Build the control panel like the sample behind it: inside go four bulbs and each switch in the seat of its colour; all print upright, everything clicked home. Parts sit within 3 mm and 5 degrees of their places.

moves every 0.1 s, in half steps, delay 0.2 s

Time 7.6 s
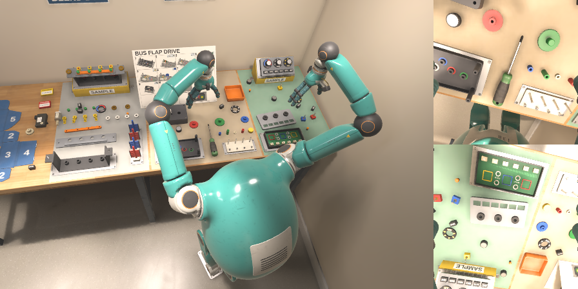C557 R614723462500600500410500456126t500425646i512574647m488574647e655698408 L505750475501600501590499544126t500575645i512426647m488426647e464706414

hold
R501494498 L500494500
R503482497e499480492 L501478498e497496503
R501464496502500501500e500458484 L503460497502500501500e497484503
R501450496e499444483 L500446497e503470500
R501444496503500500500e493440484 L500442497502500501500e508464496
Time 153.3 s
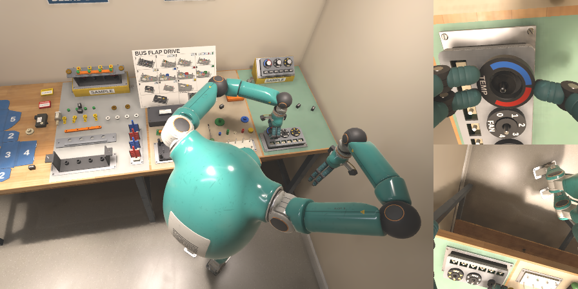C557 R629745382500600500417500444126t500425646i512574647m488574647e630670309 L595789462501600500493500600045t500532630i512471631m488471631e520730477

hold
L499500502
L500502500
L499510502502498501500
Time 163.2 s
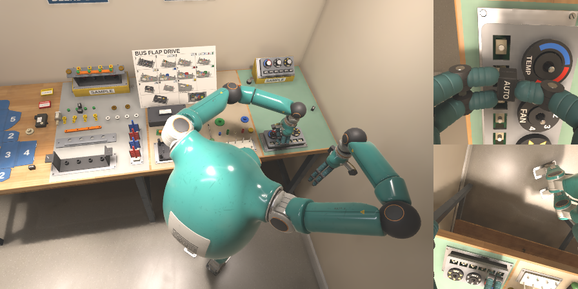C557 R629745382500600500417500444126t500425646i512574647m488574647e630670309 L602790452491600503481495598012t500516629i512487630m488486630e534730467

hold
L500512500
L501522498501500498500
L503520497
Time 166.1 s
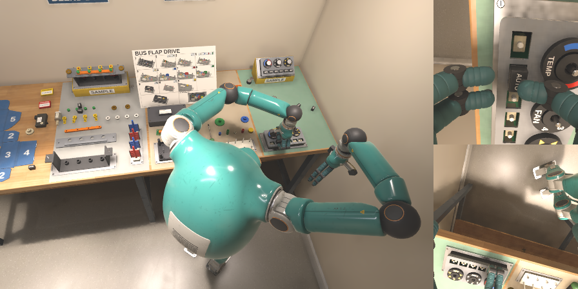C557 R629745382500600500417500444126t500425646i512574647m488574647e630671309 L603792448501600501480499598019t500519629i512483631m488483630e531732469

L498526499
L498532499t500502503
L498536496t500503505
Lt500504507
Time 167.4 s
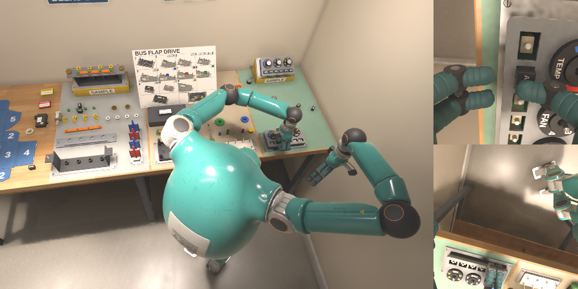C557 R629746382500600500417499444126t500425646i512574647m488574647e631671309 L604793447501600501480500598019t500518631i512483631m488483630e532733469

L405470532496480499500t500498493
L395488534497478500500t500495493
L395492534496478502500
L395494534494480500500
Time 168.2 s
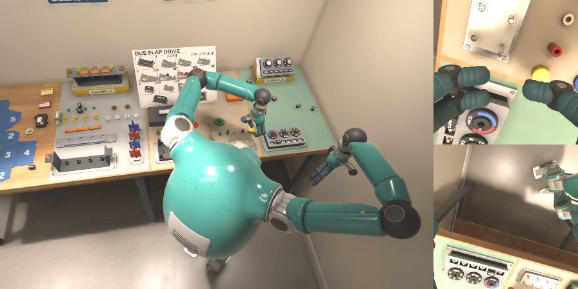C557 R629745382500600500417500444126t500425646i512574647m488574647e631671309 L566782459503600497453504588027t500523630i512479631m488479630e494729486

L395502534496478502500
L395502534497480500500
L396504533496480499500
L395504534496480499500
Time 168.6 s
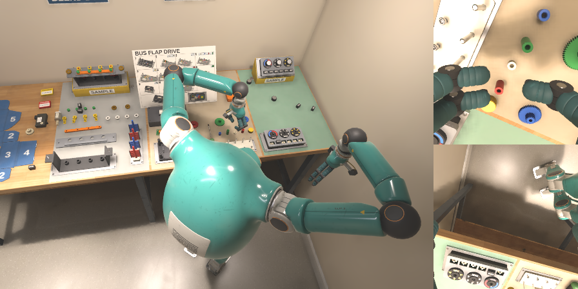C557 R629745382500600500417500444126t500425646i512574647m488574647e631671309 L543782467504600496440506579027t500523630i512479631m488479630e468726486

L395504534497480500500e388450450
L395504534497478500500
L396502533498478499500
L402502532498480499500
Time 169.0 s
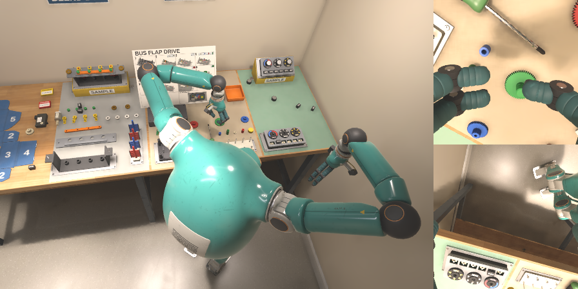C557 R629745382500600500417500444126t500425646i512574647m488574647e631671309 L521783474506600495428508569027t500523630i512479631m488479630e442718477

L413502529498480499500
L431502523498478499500
L449500517498480499500
L474500509498488499500
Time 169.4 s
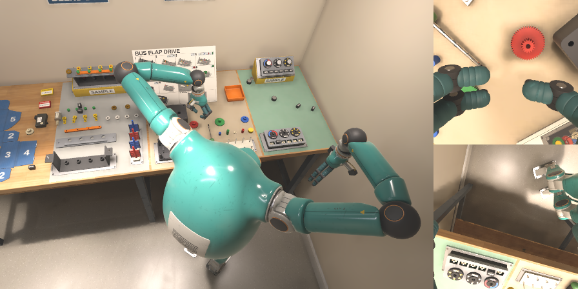C557 R629745382500600500417500444126t500425646i512574647m488574647e631671309 L500783481509599495419510557027t500523630i512479631m488479630e426706463

hold
hold
hold
L500500500
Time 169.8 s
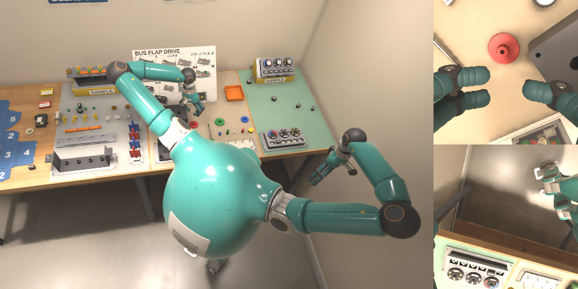C557 R629745382500600500417500444126t500425646i512574647m488574647e630671309 L493783483510599495414512549027t500523630i512479631m488479630e422701457

B498502500
B492508500
B483516500
L493502499500500500500 B475523500
B470528500
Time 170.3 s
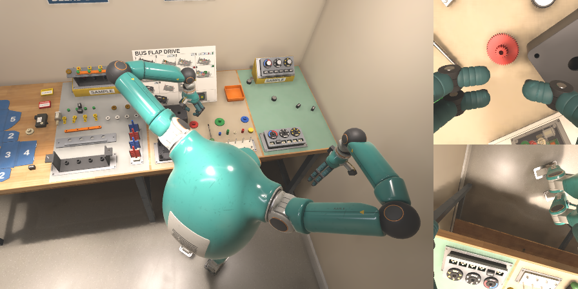C557 R628745382499600500417499444126t500425646i512574647m488574647e629671309 L492783483510599495414511549027t500523630i512479631m488479630e420701457

B468530500
B469529500
L503500500 B473526500
B479520499
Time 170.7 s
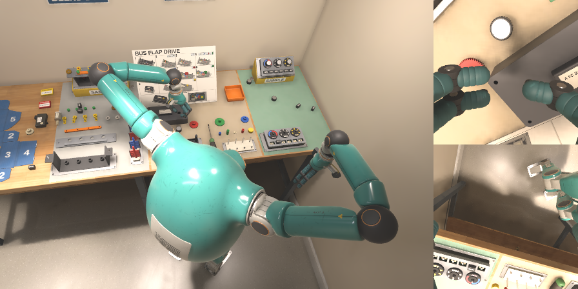C557 R611745378500600500417500444126t500425646i512574647m488574647e612670306 L474783479510599495414511549027t500523630i512479631m488479630e404701454

B488511499
hold
hold
hold
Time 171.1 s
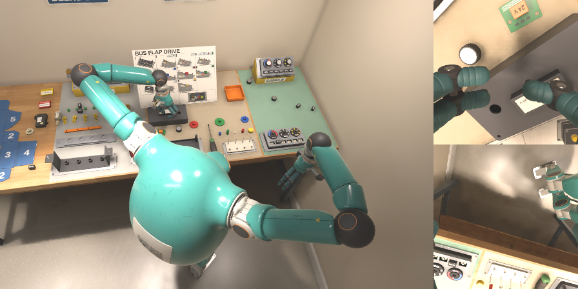C557 R597745376500600500417500445126t500425646i512574647m488574647e600670303 L461783477510599495414512549027t500523630i512479631m488479630e392701452

hold
hold
hold
hold
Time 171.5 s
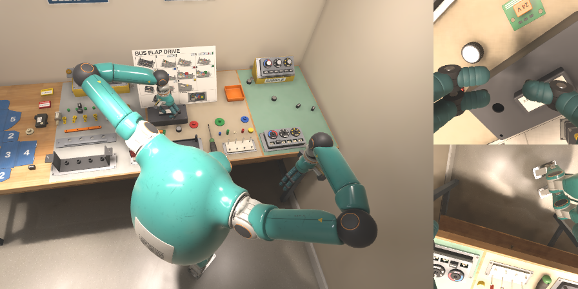C557 R599745376500600500417500445126t500425646i512574647m488574647e600671303 L463783477510599495414511549027t500523630i512479631m488479630e392701452

hold
hold
hold
L481492504500492500500
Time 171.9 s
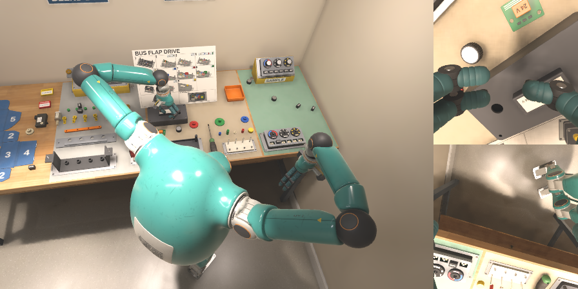C557 R599745376500600500417500445126t500425646i512574647m488574647e600670303 L463783477510599495414511549027t500523630i512479631m488479630e392701452

L459482508500484500500
L437474512500480500500
L419474515500480500500
L405476519500480500500
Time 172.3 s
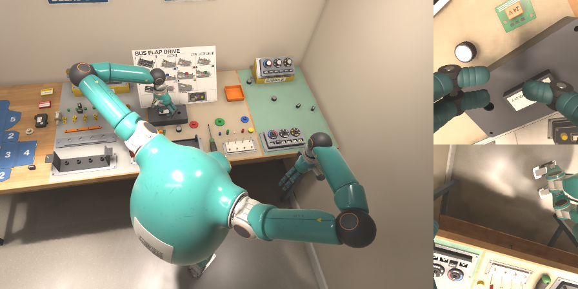C557 R599745376500600500417500445126t500425646i512574647m488574647e600671303 L458781478510599495411511544027t500523630i512479631m488479630e390697448

L398480521500480500500
L395488521500480500500
L395498521500482500500e492478459
L394506523499482502500e493490471
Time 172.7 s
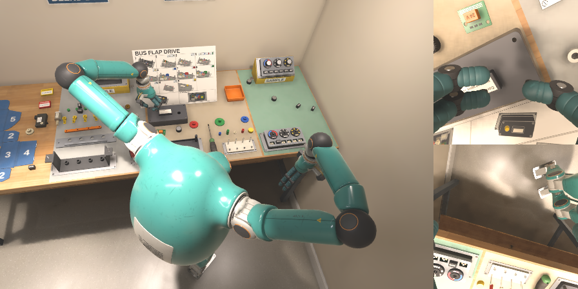C557 R599745376500600500417500445126t500425646i512574647m488574647e600671303 L439776482511599497405511530027t500523630i512479631m488479630e387686434

L394512523499480502500e496496481
L395520521502480501500e496500492
L397522523502482501500e494504498
L397528520499482502500e494512508
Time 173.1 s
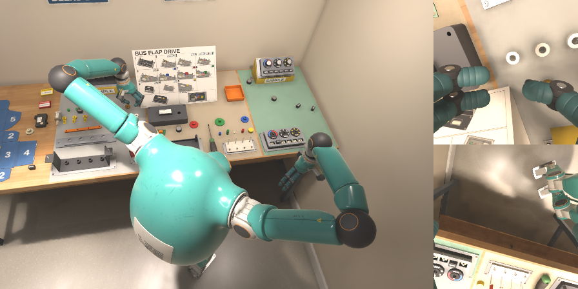C557 R599745376500600500417499445126t500425646i512574647m488574647e600671303 L416777486511599497402512516027t500523630i512479631m488479630e386682427

L397532520499480502500
L398530521502480501500
L399530520502480501500
L398528521502482501500
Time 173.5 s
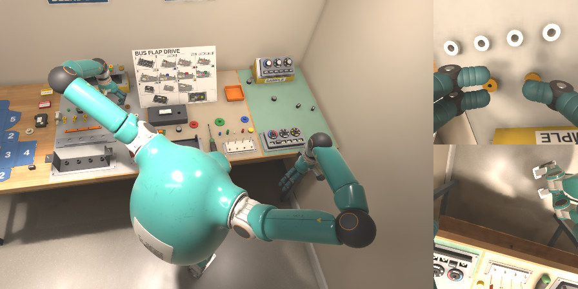C557 R599745376500600500417500445126t500425646i512574647m488574647e600670303 L393783491512599499401512502027t500523630i512479631m488479630e385685428

L395528521499482502500
L395524521499480502500
L398520521502480501500
L402516519502480501500
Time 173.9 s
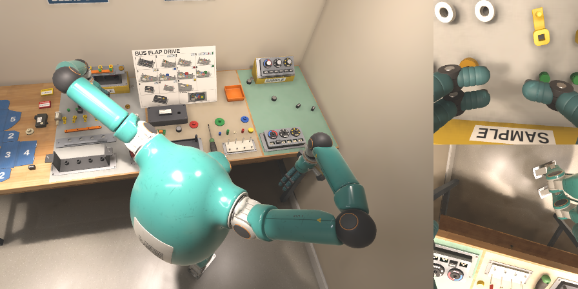C557 R599745376500600500417500445126t500425646i512574647m488574647e600670303 L371789496512599501401512488027t500523630i512479631m488479630e385691435

L412510517500480503500
L429504516500480503500
L449502514502482501500
L472500508502488501500
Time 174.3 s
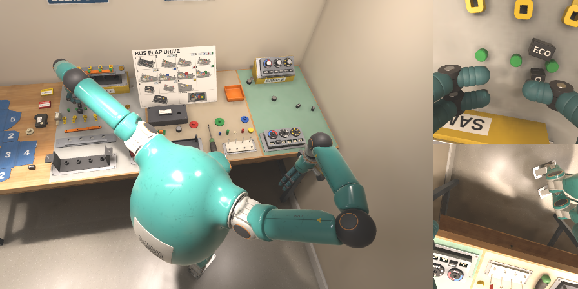C557 R599745376500600500417500445126t500425646i512574647m488574647e600670303 L350793500511599502404511473027t500523630i512479631m488479630e386703446

hold
hold
hold
L501514498495506512500
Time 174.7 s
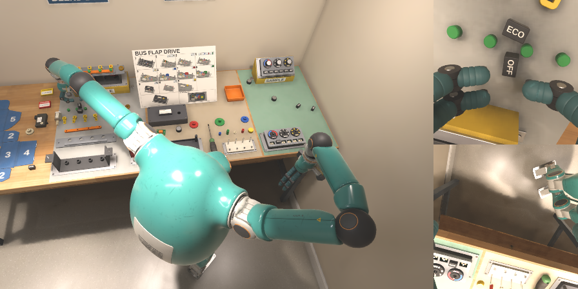C557 R599745376500600500417500445126t500425646i512574647m488574647e600670303 L343793501510599504407511465027t500523630i512479631m488479630e387710450

L503528497492512522500
L504536501495512522500
L502536501497508516500
L500532500
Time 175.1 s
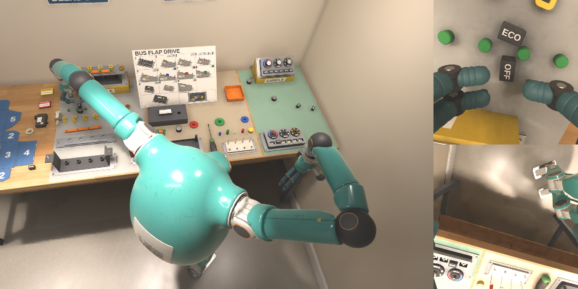C557 R599745376500600500417500445126t500425646i512574647m488574647e600670303 L343796501502600500405502469027t500523630i512479631m488479630e388708449

L498524499497500503500
L498514499499500502500
hold
hold
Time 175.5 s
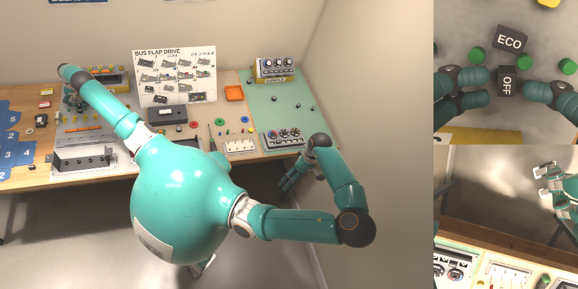C557 R599745376500600500417500445126t500425646i512574647m488574647e600670303 L343802501495600498404495472027t500523630i512479631m488479630e388710451

Lt500496500i500504500m500504500
Lt500495500i500505500m500505500
Li500505500
Lt500497500i500505500m500505500
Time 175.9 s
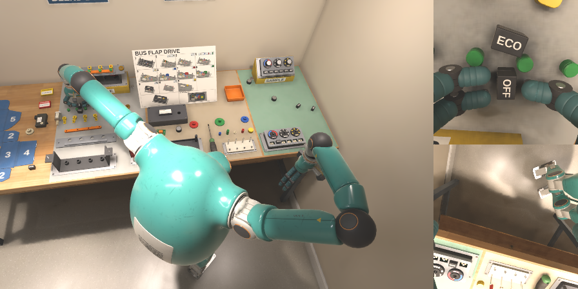C557 R599745376500600500417500445126t500425646i512574647m488574647e600670303 L343803501495600499404495472024t500521630i512481631m488481630e388710451

Lt500497500i500505500m500505500
Lt500497500i500505500m500505500
Lt500501500i500505500m500505500
Lt500499498i500501499m500500499
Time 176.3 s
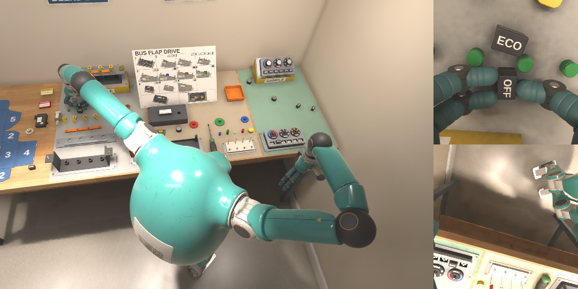C557 R599745376500600500417500445126t500425646i512574647m488574647e600670303 L343803501495600499404495472014t500517630i512486631m488486631e388710451

Lt500497497i500501498m500501498
Lt500494497i500502498m500502498
hold
Li500504499m500504499
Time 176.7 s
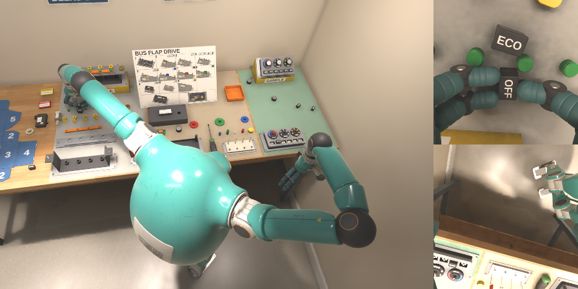C557 R599745376500600500417500445126t500425646i512574647m488574647e600670303 L343803501495600499404495472013t500517629i512487630m488487630e388710451

Li500504498
Li500505498
Lt500495498
hold
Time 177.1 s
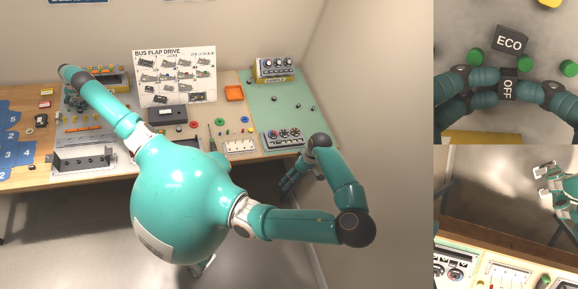C557 R599745376500600500417500445126t500425646i512574647m488574647e600670303 L343803501495600499404495472012t500516629i512487630m488487630e388710451

L500488500
L503474500
L511458499500506500500
L525454495498510499500
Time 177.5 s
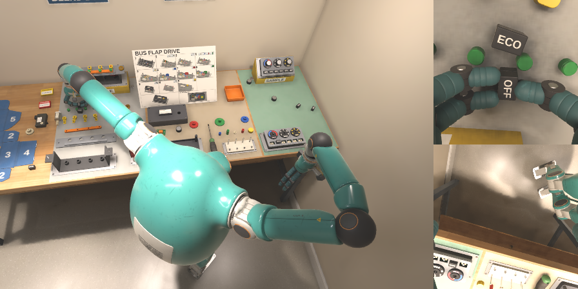C557 R599745376500600500417500445126t500425646i512574647m488574647e600670303 L343801501495600499404495472012t500516629i512488630m488487630e388710450

L553458490498514499500
L581468488497516500500
L598474486497518500500e484458447
L605480484498518499500t500496499m500505498
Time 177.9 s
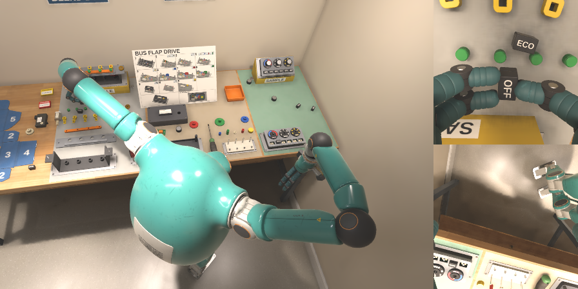C557 R599745376500600500417500445126t500425646i512574647m488574647e600670303 L351792499495600498402495480012t500516629i512488630m488487630e386700444

L606484483498518499500
L605486481497518500500
L606490483496518499500
L606492483496518499500
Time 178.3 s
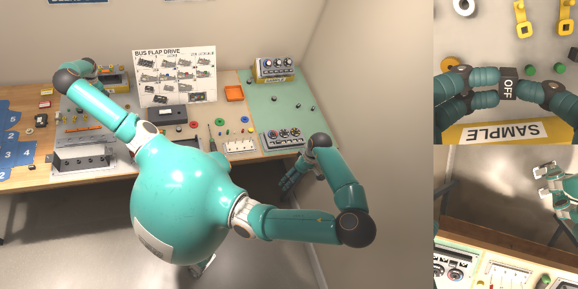C557 R599745376500600500417500445126t500425646i512574647m488574647e600670303 L374788496494600498400494493012t500517629i512488630m488488630e384692434

L606492483497518500500
L606492483498518499500
L606494483497518497500
L606496483497516500500e503516521
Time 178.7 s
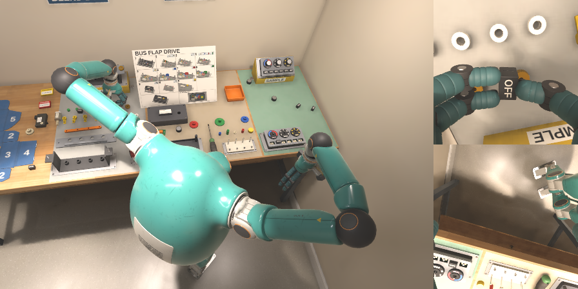C557 R599745376500600500417500445126t500425646i512574647m488574647e600670303 L397786492493600497400493507012t500517630i512488630m488488630e384689432

L608496484497516500500
L607494485497518500500
L605494484497518500500
L606496483498518499500
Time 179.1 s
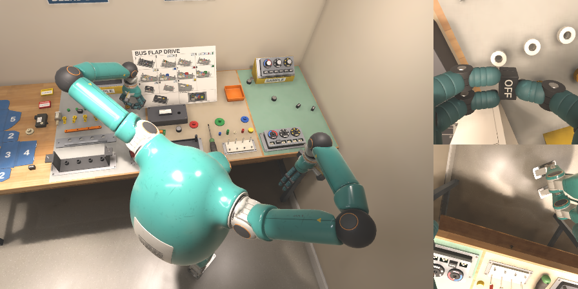C557 R599745376500600500417500445126t500425646i512574647m488574647e600671303 L420785489493600496402494520012t500517630i512488630m488488630e385692436

L605498484498518499500
L606498483497518500500
L606498483497518500500
L605498484497518500500
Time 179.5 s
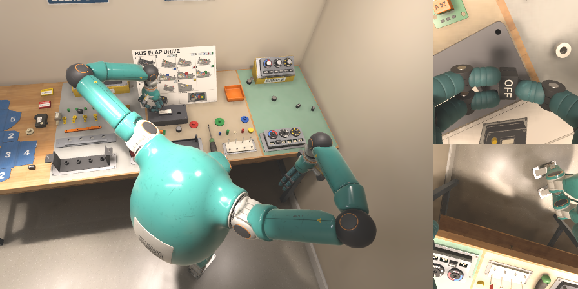C557 R599745376500600500417500445126t500425646i512574647m488574647e600671303 L443784485492600496406494533012t500517630i512488630m488488630e390698447

L597498485499516502500
L588498486499516502500e562532557
L570500488497518500500
L551500493498518499500
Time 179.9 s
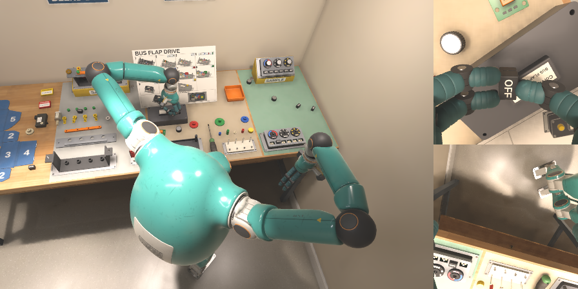C557 R599745376500600500417500445126t500425646i512574647m488574647e600671303 L465783481490599496411493545012t500517630i512488630m488488630e400707461

L527500496
hold
L500500500500500500500
hold
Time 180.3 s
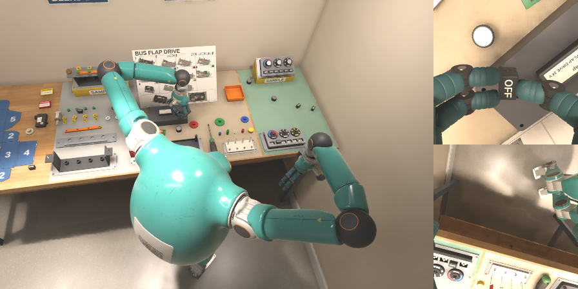C557 R599745376500600500417500445126t500425646i512574647m488574647e600670303 L475783480490599496416494553012t500517630i512488630m488488630e409711468

B501499499
B506495492
L500500500 B515488479
B525480465
B533473455
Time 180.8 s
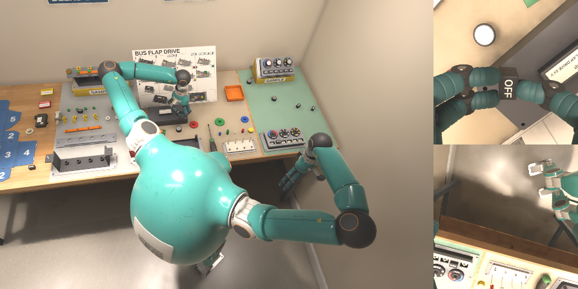C557 R599745375500600500416500445126t500425646i512574647m488574647e601670302 L476783481490599496416494554012t500517630i512488630m488488630e411711469

L507500501500500503500 B537468449
B537468449
B533472454
B526478463
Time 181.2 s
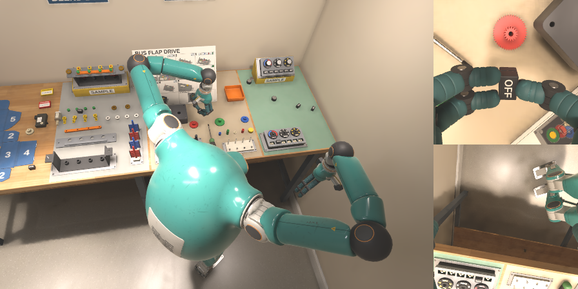C557 R617745366500600500410500456126t500425646i512574647m488574647e609671294 L508783486489599497424493564012t500517630i512488630m488488630e441711483

B517486476
B508494489
B509496489
B521491475
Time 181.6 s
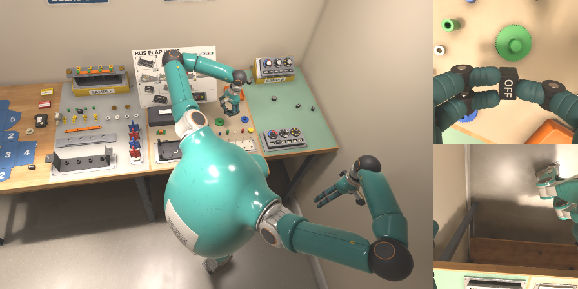C557 R633745356499600500406499467126t500425646i512574647m488574647e616671285 L538783487488599499431493572012t500517630i512488630m488488630e471711492

B535484459
B545478448
B549476444
B546478447
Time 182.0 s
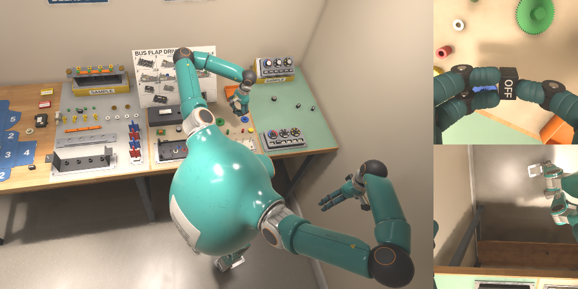C557 R638744351501600500404501473126t500425646i512574647m488574647e618670281 L554783489489599500437493577012t500517630i512488630m488488630e489711498

B536482457
B523489472
B509496489
hold
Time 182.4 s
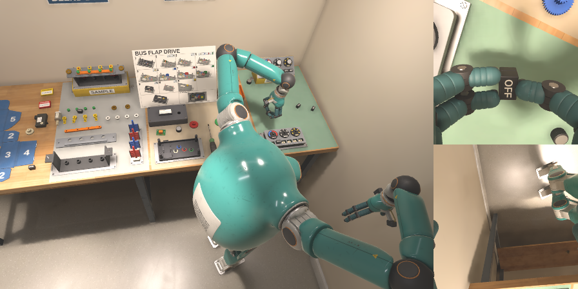C557 R658745338499600500401499489126t500425646i512574647m488574647e625671273 L595783488488599501449493586012t500517630i512488630m488488630e531711507

hold
hold
hold
hold
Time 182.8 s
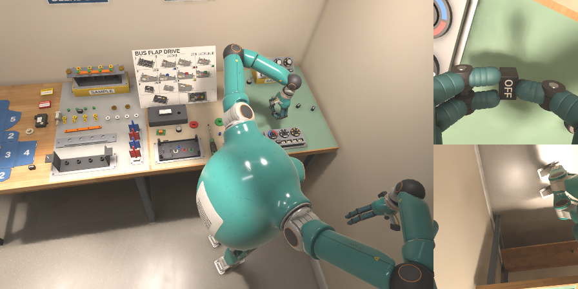C557 R659745337500600500400500491126t500425646i512574647m488574647e626670272 L599783487489599502451493587012t500517630i512488630m488488630e536711508

hold
hold
hold
hold
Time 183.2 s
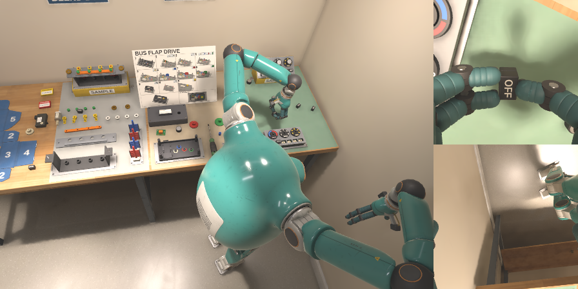C557 R659745337500600500400500491126t500425646i512574647m488574647e626670272 L599783487489599502451493587012t500517630i512488630m488488630e536711508

L516498487500506500500
L532496472500512500500
L549492458500514500500
L561486447500514500500
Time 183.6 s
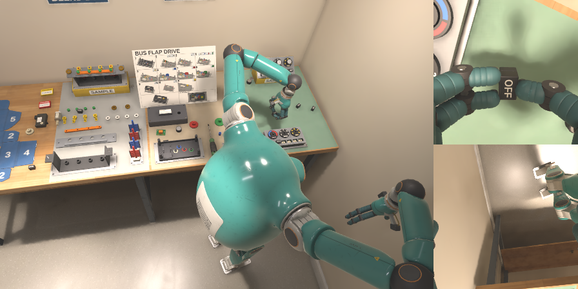C557 R659745337500600500400500491126t500425646i512574647m488574647e626670272 L600783486489599502452493588012t500517630i512488630m488488630e537711508

L570482439500514500500
L575482433500516500500
L578492432500516500500
L577506434500514500500
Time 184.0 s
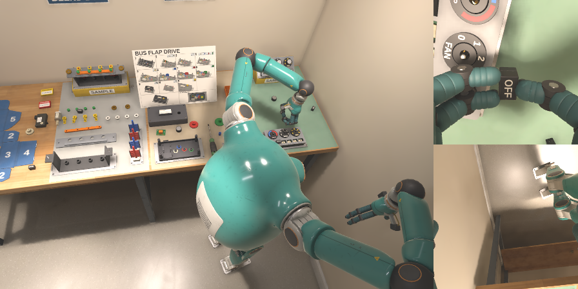C557 R659745337500600500400500491126t500425646i512574647m488574647e626670272 L613780475489599503462493592012t500517630i512488630m488488630e553716507

L563528444500514500500e581520469
L549544455500514497500
L532548472500514497500
L516542484500514500500i500503499m500505497
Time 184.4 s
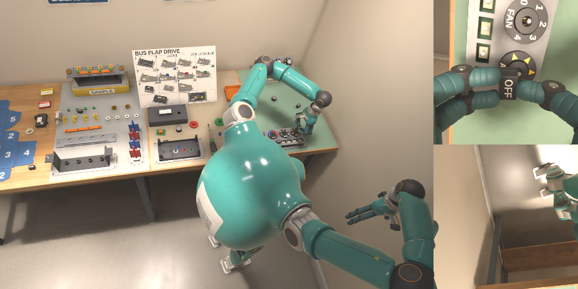C557 R659745336500600500400500491126t500425646i512574647m488574647e626670272 L629782461489599504473493596012t500517630i512488630m488488630e574720501

L507524495
hold
L500500500
hold
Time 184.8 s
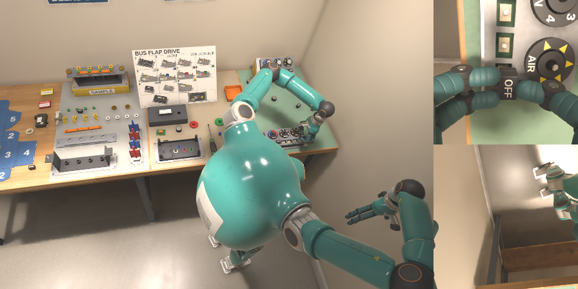C557 R659745337500600500400500491126t500425646i512574647m488574647e626670272 L633790457489599505481493598012t500517630i512488631m488488630e580725498

L500502500
L498512499509502502500
L500522497517504504500
L501518496513504503500
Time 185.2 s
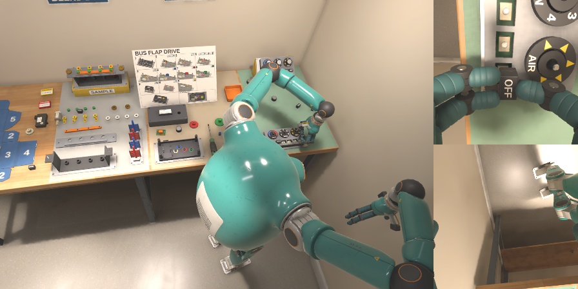C557 R659745337500600500400500491126t500425646i512574647m488574647e626670272 L633790457489599506481492598012t500517630i512488631m488488630e580725498

L507510495
L507506498
L505506497501500498500
L500506500498500487500
